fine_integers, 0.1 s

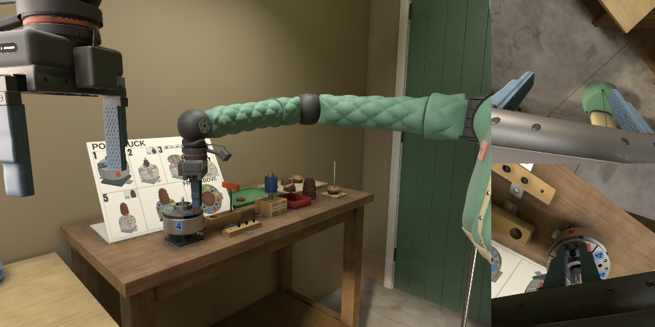R 836 33 106, 0 0 -100, -26 97 0, 19. L 705 567 294, 0 0 -100, 0 -100 0, 110. Base. Camera 447 827 350, 30 -94 -16, -95 -30 -1
83560,3307,10581,4071,-31121,52,1857,70549,56662,29426,31396,-8,-16,11000,0,0,0

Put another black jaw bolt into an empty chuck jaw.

82839,2686,12217,3117,-31208,-69,1857,70530,56660,29440,31391,-8,-16,11000,-3,-4,0
